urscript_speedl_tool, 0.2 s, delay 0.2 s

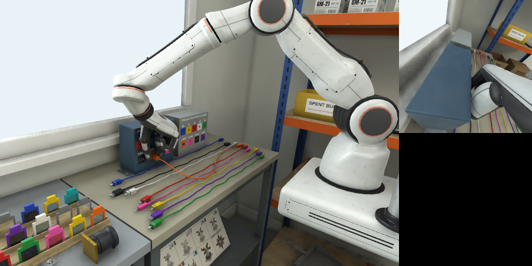R -142 362 879, -18 97 18, 78 3 62, 8, tips 20 46 176, 23 87 178, 9 63 101, -14 57 89, -31 57 81. Base. Camera 427, 2 30 95, 100 -6 0

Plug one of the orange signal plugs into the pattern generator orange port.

speedl(in_tool([-0.035, 0.007, -0.008, 0.01, -0.17, -0.17]), a=5)
rq_move(242)
set_thumb([0.005, 0.000, 0.000])
set_index([0.000, 0.000, 0.000])
set_middle([0.000, -0.003, 0.005])
set_ring([0.000, 0.000, 0.000])
set_little([0.002, -0.003, 0.005])
set_base([0.000, 0.000, 0.00])
